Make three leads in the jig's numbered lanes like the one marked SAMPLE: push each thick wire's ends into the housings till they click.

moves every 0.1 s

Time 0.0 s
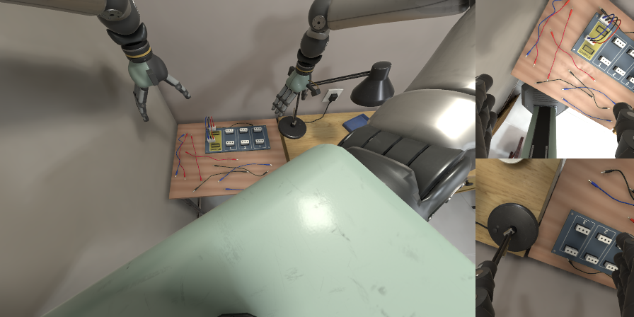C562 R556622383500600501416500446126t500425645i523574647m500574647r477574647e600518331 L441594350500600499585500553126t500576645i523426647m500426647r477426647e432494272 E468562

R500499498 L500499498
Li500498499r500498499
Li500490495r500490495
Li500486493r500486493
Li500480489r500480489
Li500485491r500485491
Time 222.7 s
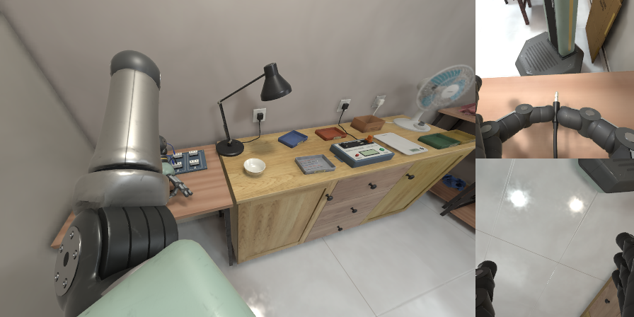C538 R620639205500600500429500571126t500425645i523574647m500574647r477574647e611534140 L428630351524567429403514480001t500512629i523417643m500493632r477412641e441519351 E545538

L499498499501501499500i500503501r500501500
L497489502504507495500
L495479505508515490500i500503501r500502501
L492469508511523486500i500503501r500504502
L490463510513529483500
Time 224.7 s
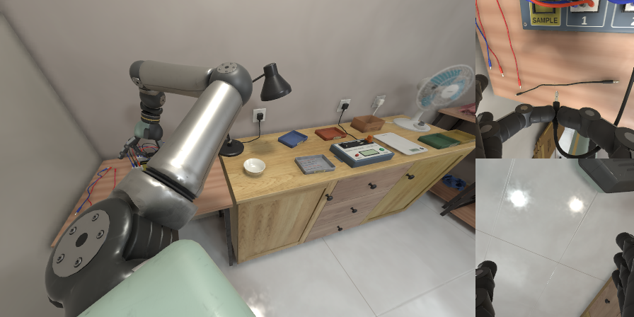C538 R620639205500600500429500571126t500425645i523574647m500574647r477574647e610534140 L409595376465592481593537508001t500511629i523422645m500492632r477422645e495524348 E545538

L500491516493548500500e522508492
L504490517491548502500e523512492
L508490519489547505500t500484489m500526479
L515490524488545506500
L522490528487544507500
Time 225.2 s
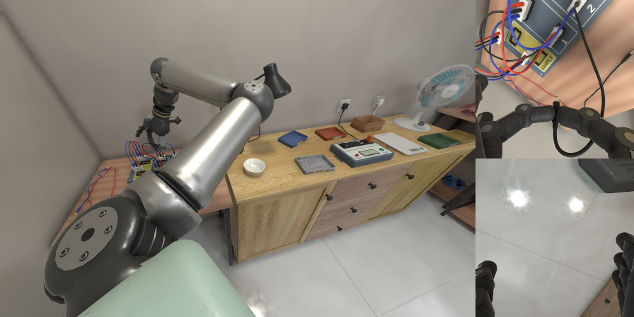C538 R620639205500600500429500571126t500425645i523574647m500574647r477574647e610534140 L414590388451587501561535428001t500511629i523422645m500492632r477422645e507533344 E545538

L527492532486543509500
L529496535486541510500
L524505541487537511500e513524495
L518516546487534511500e505526501
L509528548488528510500e495532509
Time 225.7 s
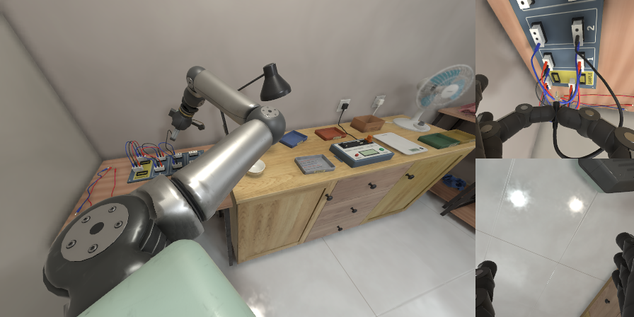C538 R620640205500600500429500571126t500425645i523574647m500574647r477574647e610534140 L427593411441579518492516402001t500511629i523422645m500492632r477422645e515546341 E545538

L501537546491522509500e488535513
L497548538492518507500e486537511
L495553528493515506500
L487548515496511505500
L479536505498507503500
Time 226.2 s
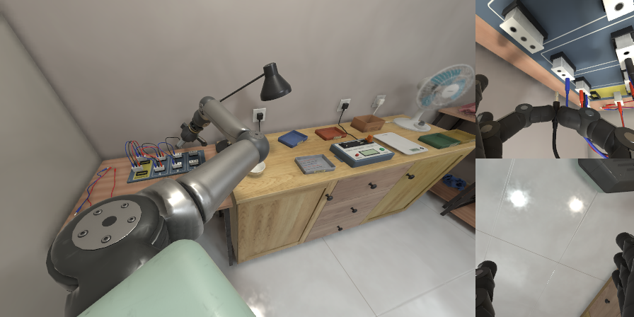C538 R620639205500600500429500571126t500425645i523574647m500574647r477574647e610534139 L424618426437574525463500407001t500511629i523422645m500492632r477422645e509565346 E545538

L476524500
L477510500t500485490i500501501m500524481r500501500
L487503499t500489493i500503501m500520486r500503501
Lt500492496m500514491
L500499499t500492495i500501501r500501500
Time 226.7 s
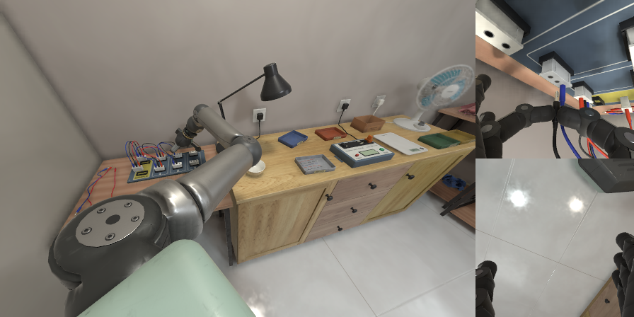C538 R620639205500600500429500571126t500425645i523574647m500574647r477574647e610534140 L417623427438574525462499408001t500511629i523425646m500493632r477424646e504571348 E545538

Li500499500r500499500
hold
L498502500
L497506500501500499500
L497509500
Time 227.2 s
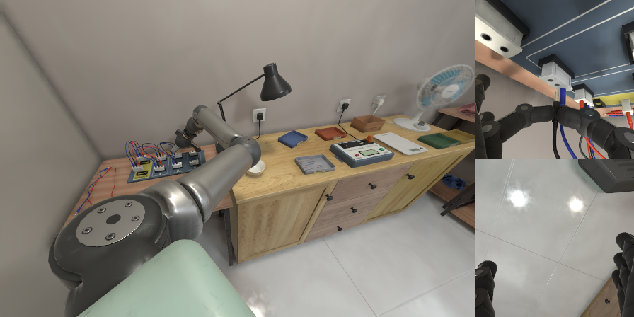C538 R620639205500600500429500571126t500425645i523574647m500574647r477574647e610534140 L416624427438574526462500408001t500511629i523424646m500493632r477423646e504571348 E545538

L498508500
L499508499
L500507499
L500506499
L500506499t500491494i500499499m500517489r500499499
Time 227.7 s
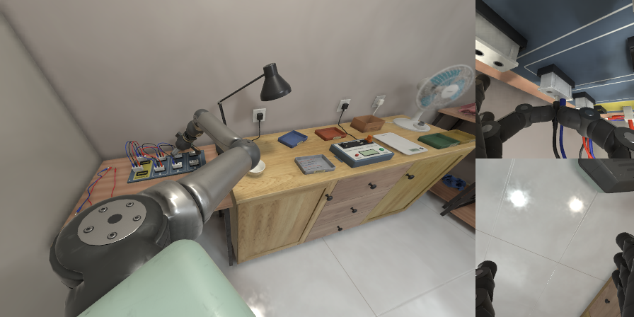C538 R620640205500600500429500571126t500425645i523574647m500574647r477574647e610534140 L416628427438574526462500408001t500511629i523424646m500492632r477423646e503574348 E545538

Lt500489493m500519487
Lt500487492m500521485
Lt500486490m500523482
Lt500485489m500525480
Lt500488492m500521485
L499501500t500496498m500508496
L499499500t500501500m500500501
Lm500499500
